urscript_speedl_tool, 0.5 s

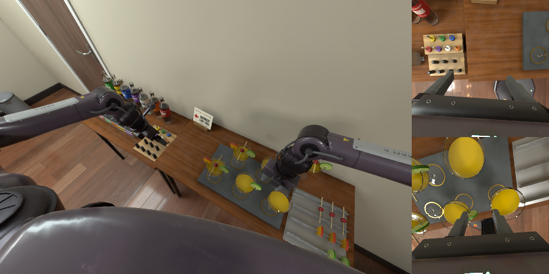R 262 601 200, 0 100 1, 76 0 -65, 51. L -235 577 412, 19 95 23, 78 0 -62, 110. Base. Camera 819, 0 81 58, 100 0 0

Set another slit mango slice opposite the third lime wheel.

speedl(in_tool([0.075, 0.206, 0.033, 0.00, 0.00, 0.90]), a=5) # right
rq_move(136) # right
speedl(in_tool([0.001, 0.002, -0.001, 0.00, 0.00, 0.00]), a=5) # left
rq_move(0) # left
set_base([0.000, 0.000, 0.000])
